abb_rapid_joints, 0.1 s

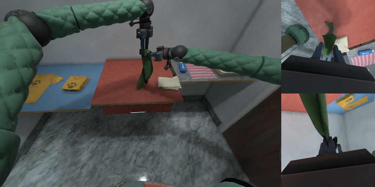R joints 84 54 -89 113 -121 16 -153, 838 -97 475, 59 75 -29, -79 62 1, 5. L joints 101 17 -92 82 100 -92 -63, 848 -72 512, 0 0 -100, 78 -62 0, 35. Torso joints 766. Base. Head -3 45. Camera 148 -8 810, 70 -4 -72, -5 -100 0
T_ROB_R: MoveAbsJ [83.8,54.3,-88.5,113.3,-120.6,16.2,-153.0], vmax, fine, tool0;
T_ROB_R: g_MoveTo 4.8;
T_ROB_L: MoveAbsJ [101.0,17.5,-91.8,82.4,99.7,-92.2,-63.4], vmax, fine, tool0;
T_ROB_L: g_MoveTo 34.8;
Set_torso [766.3];
Set_base [0.0,0.0,0.0];
Set_head [-3.1,45.1];

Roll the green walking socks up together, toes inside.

T_ROB_R: MoveAbsJ [83.7,54.2,-88.4,113.4,-120.7,16.3,-152.9], vmax, fine, tool0;
T_ROB_R: g_MoveTo 0.0;
T_ROB_L: MoveAbsJ [102.1,18.2,-90.7,80.9,100.4,-94.1,-65.3], vmax, fine, tool0;
Set_base [-0.1,0.1,0.0];
